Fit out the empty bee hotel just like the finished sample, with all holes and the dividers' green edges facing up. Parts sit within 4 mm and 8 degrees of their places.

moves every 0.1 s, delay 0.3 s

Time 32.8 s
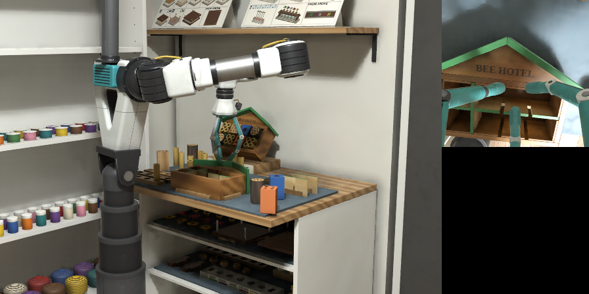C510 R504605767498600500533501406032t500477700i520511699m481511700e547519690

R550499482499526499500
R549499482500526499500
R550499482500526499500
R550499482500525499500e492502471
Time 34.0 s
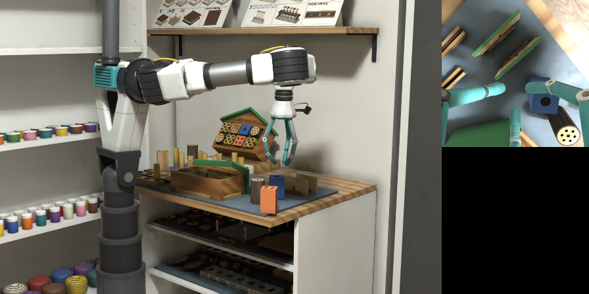C510 R553606750499600500452500412032t500477700i520511699m481511700e542523663

R515516494500513499500
R506510497500508499500
R501505499
hold
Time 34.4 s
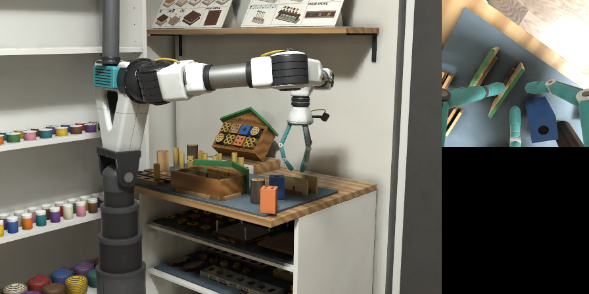C510 R563611747499600500434499424032t500477700i520511699m481511700e542526662

hold
hold
hold
R498506502
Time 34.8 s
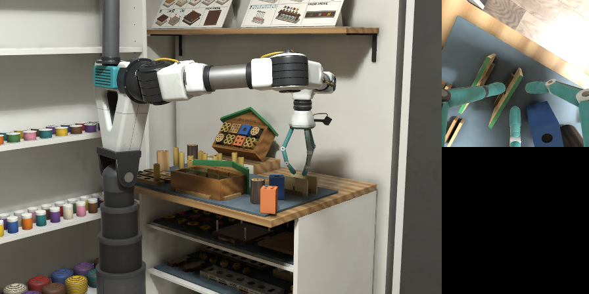C510 R564613746500600500432500427032t500477700i520511699m481511700e542526661

R498512503
R498518502e502504504
R499518502t500504500i498499501m503498500
R499514501t500506500i496498501m505497500
Rt500506500i496498500
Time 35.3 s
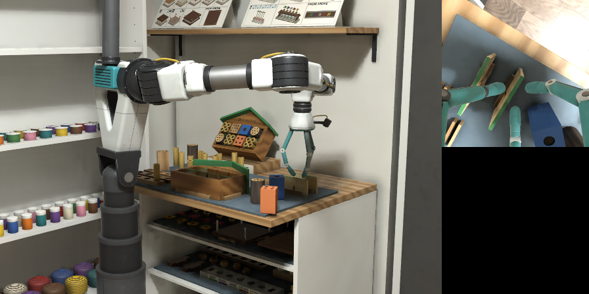C510 R564616747500600500432500427032t500477700i520511699m481511700e543527662

R499503500t500506500i494497500m505497500
Rt500506500i494497500m505497500
Rt500506500i495497500m505497500
Rt500506500i495497500m505497500
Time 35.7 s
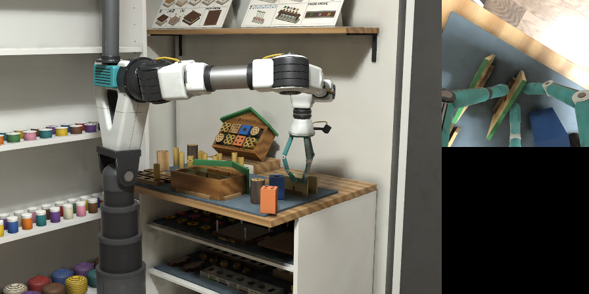C510 R564620747500600500432500427020t500484700i515509700m486508700e543528663

Rt500506500i495497500m505497500
Rt500501499i495497499m500500499
Ri494496499
Ri494495499
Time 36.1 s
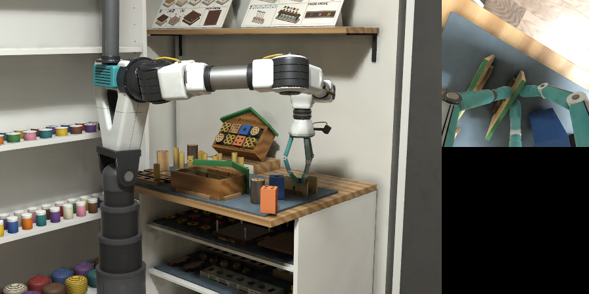C510 R564620747500600500432500427009t500490701i509506700m491506700e543528663

Rt500506498i495496498m505496498
Rt500516494i486490492m517490493
Rt500525490i476484486m526484487
Rt500527488i474481484m526483486
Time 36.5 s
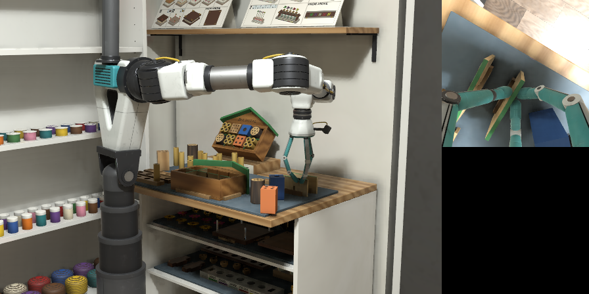C510 R564620747500600500432500427006t500489700i505505700m491506699e543528663

hold
Rt500525489m524482487
R498498500t500524490i475480485
R498492500
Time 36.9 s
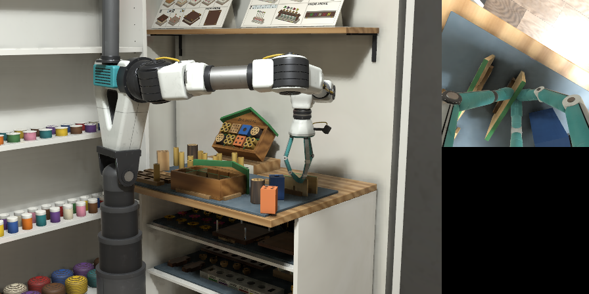C510 R564620747500600500432500427001t500492698i503505699m495505698e543528663

R498483500500499500500
R498470501500495500500i476479485m523482487
R496460502500489500500
R490454503500482500500
R483454505500477501500i476478485m523481487
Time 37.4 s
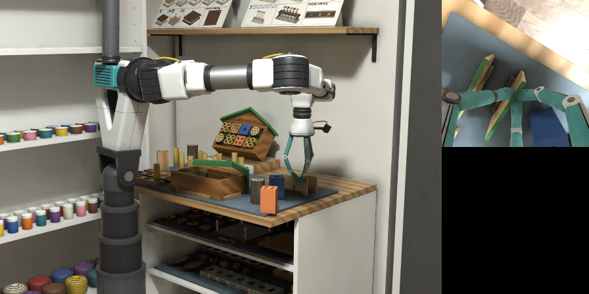C510 R564618747500600500432500426001t500492699i503505699m496504698e542527662

R473458507500475501500
R466464509499474501500
R458473511499473501500e500489504
R454480513499473502500i477477485m522480487e501489506
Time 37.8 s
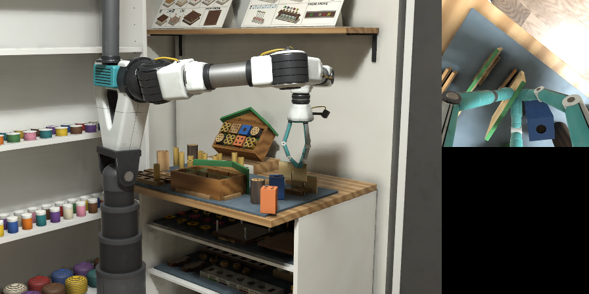C510 R561604748500600500447500415001t500491699i503504699m496504698e542523662

R451488514500473502500
R450494514500474502500
R449497514500474501500
R449498514500474501500
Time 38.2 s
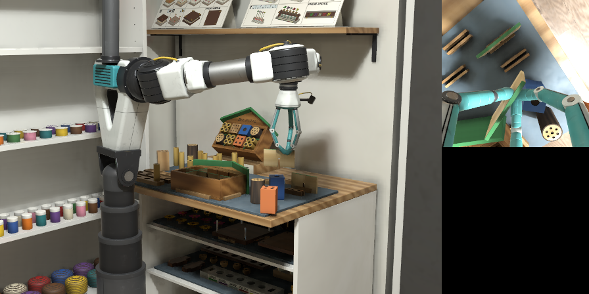C510 R549596751499600499474499403000t500491699i503504699m495504698e542519664

R449499514500473502500
R449499514500473502500i478477485m521480487
R449499514500473502500
R448499514500474502500e505495524
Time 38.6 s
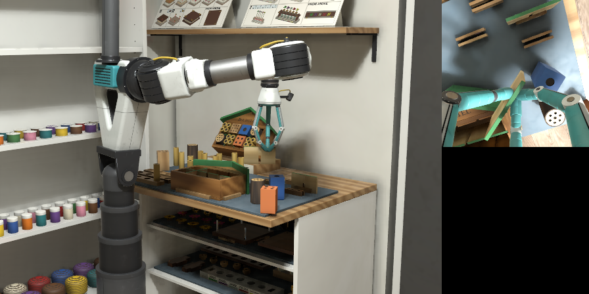C510 R533595755498600499502499400000t500491699i503504699m495504698e544518669

R448499514500474502500e504492528
R448499514500474501500e504493531
R449501514500473501500i479477485m520480488e504495533
R449503514500474502500
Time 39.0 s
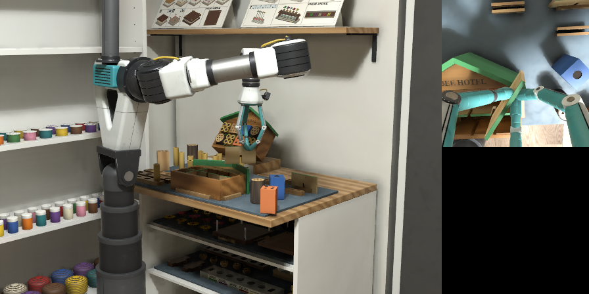C510 R517595760497600498531499405000t500491699i503503699m495503698e545516678

R452507513500474502500
R457511511500476502500
R468514508500481501500
R480514505500487501500
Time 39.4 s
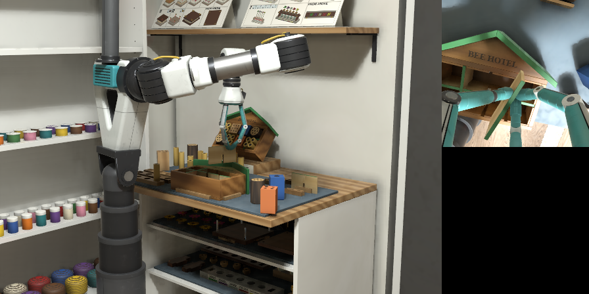C510 R502596764496600497557499418000t500490699i503503699m495503698e546515691

R490510502m518480488
Ri480476485
hold
hold
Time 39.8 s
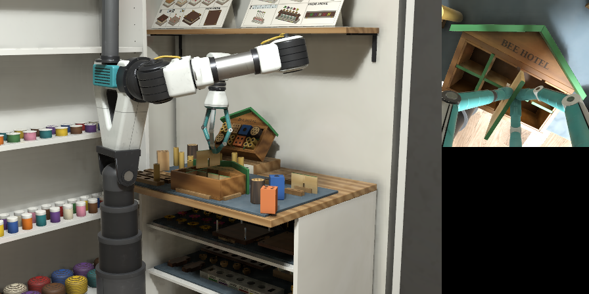C510 R492600766496600495572500431000t500490699i503503699m495503698e547517699

hold
R499501500500500501500
R501503501499499502500i481476486m517480489
R502505501499499503500
R502506501
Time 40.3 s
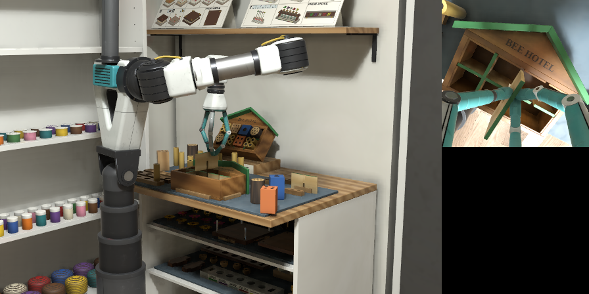C510 R492601766496600495573500432000t500490699i503503698m495503698e547517699

R501506501499499501500
hold
R499503501500500499500
R498502500502500498500
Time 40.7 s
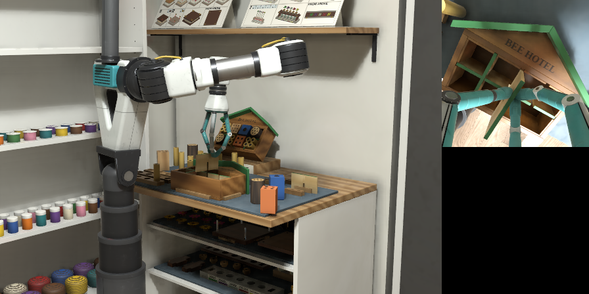C510 R492603766493600494574502433001t500490699i503503698m495503698e547519698

R497502499503500497500
R496502498504500497500i482476486m516480489
R496502498503500497500
R496501498502500498500
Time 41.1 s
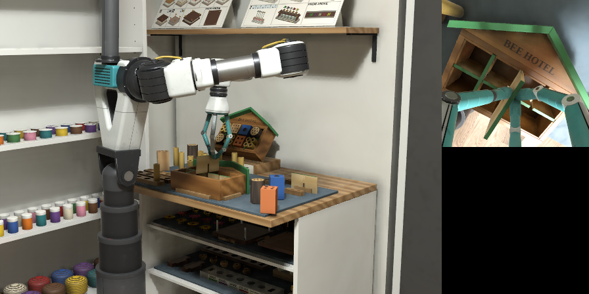C510 R493604766494600495574501433001t500490699i503503698m495503698e547519698

hold
R498500500501500499500
hold
Ri483476487m515480490
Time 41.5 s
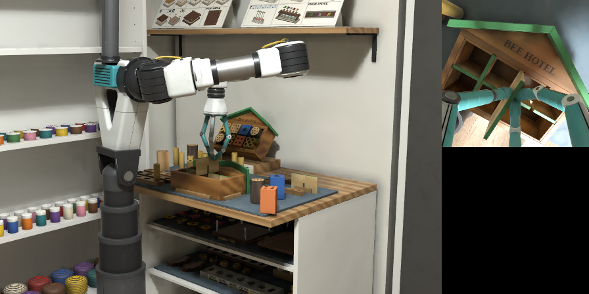C510 R492605766497600498574501433001t500490699i503503698m495502698e547519698

hold
hold
R498501500
R498503500
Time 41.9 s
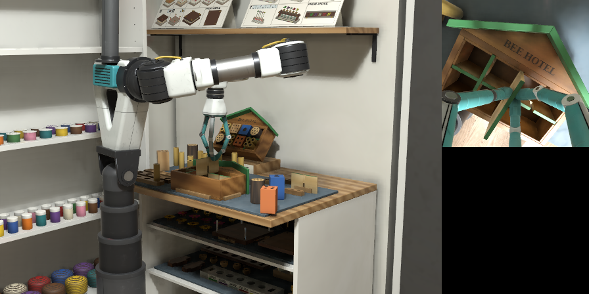C510 R492605766497600499574501433001t500490699i503502698m495502698e547519698

R498505500m514479490
R499506500
R499507500
R499507500
R499507500
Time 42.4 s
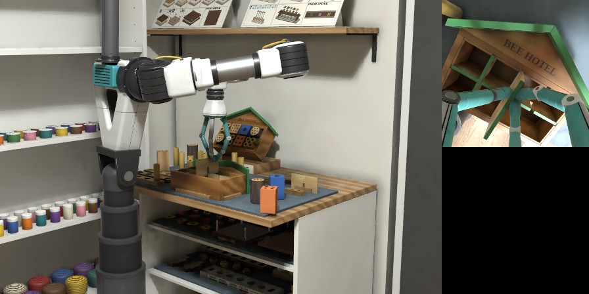C510 R492607766497600499574501433001t500489699i503502698m495502698e547520698

R498507500
R498507500
R498507500
R499507500e500501496
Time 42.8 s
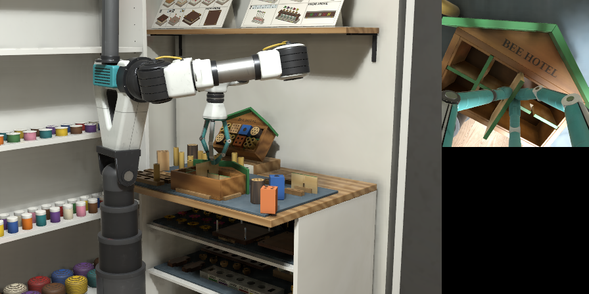C510 R492609766497600499574501433001t500489699i503502698m495502698e548521698

R499505500
R499503500
hold
hold
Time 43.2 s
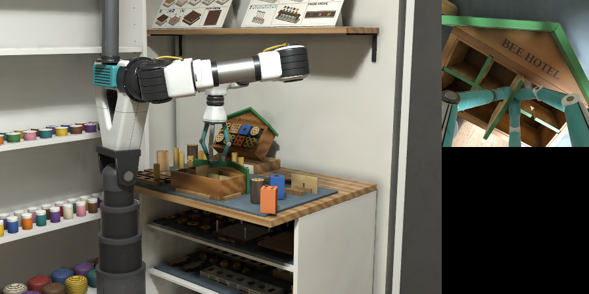C510 R492612766497600499574501433001t500489699i503502698m495502698e548522698

R498499501
Rt501527489i483477488m514479490
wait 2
R498505500
R498511500
R498515500
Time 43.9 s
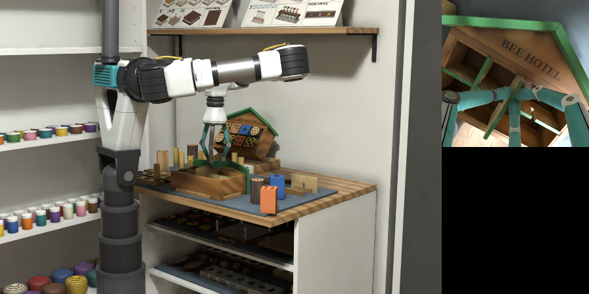C510 R492612766497600499574501433001t500489699i503502699m495502698e548522699

R499514501t501521492i485486491m512487493
R499510501t500507498i496494498m504494498
R499506500t500499500i501500500m499500500
Rt500498500i501500500m499500500
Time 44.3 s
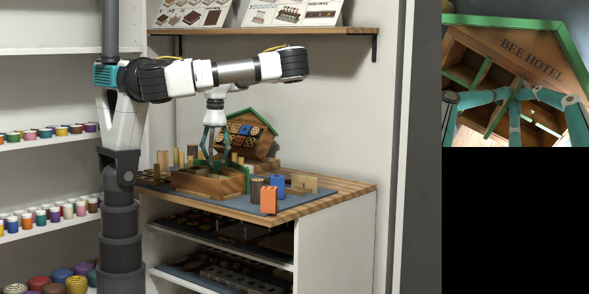C510 R492616766497600499574501433001t500489699i503502699m495502698e548524699

R498501500t500498500i502500500m498500500
Rt500498500i502500500m498500500
Rt500496500i506503500m495502500
Ri510505500m493504501
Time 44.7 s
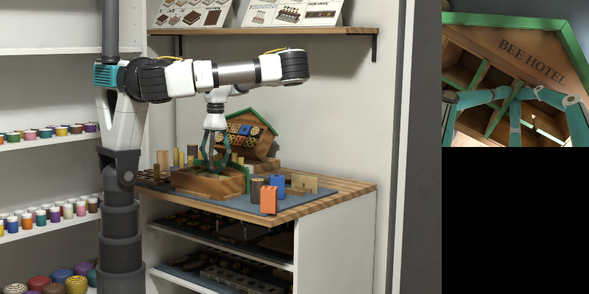C510 R492618766497600499574501433005t500487700i505504699m493504698e548525700

Rt500499500m493504501
Ri505502500m497502501
Rm498501501
Ri505501502m498501501
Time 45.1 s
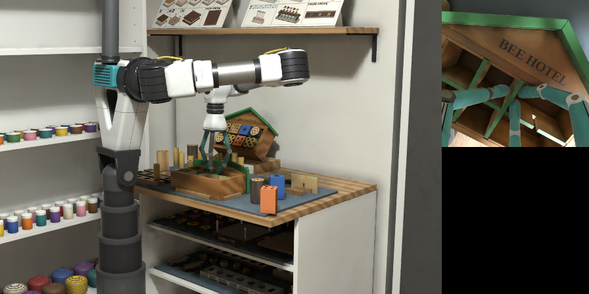C510 R492618766497600499574501433017t500483700i511507699m488506699e548525700

R500498499i505502502
R501496499i506502502m497502501
R501490499i506502502
R501482499500499500500i506502502
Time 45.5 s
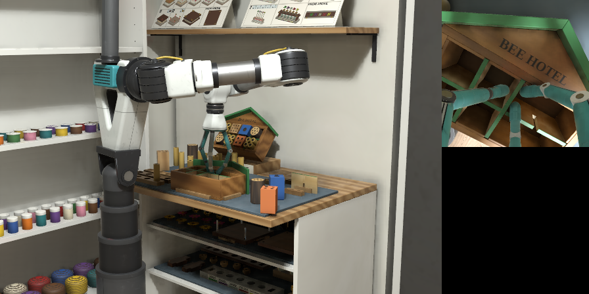C510 R492618766497600499574501433017t500484700i512507698m487507699e548525700

R504472500500496500500i506502502
R510466500500492500500t500497500i505502500m498501500
R521471501500485500500t500494500i503502499m496502500
R531480500500480500500i501501499
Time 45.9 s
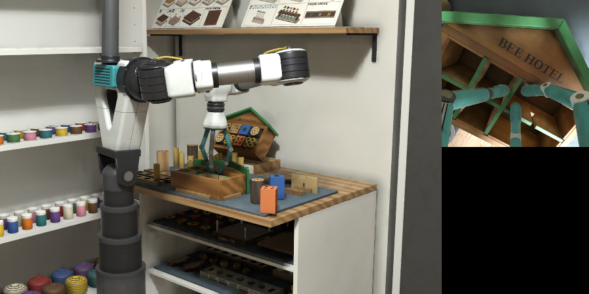C510 R493615765497600499575501433023t500484700i517509700m485509700e548523698

R539489500500476500500
R543495500500474499500e499501472
R544498500500473499500
R544498500500473499500
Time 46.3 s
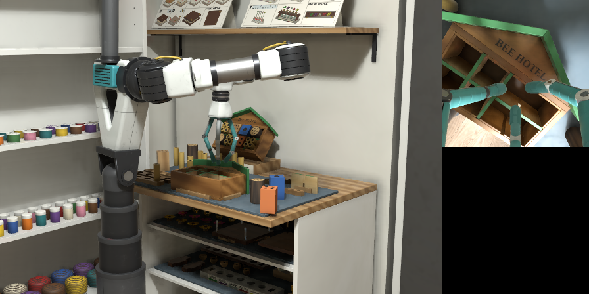C510 R500606766497600499584502446031t500478700i520511700m481511700e547521691

R544498500501473500500
R544499500501473500500
R544499500501473499500
R544499500500473499500
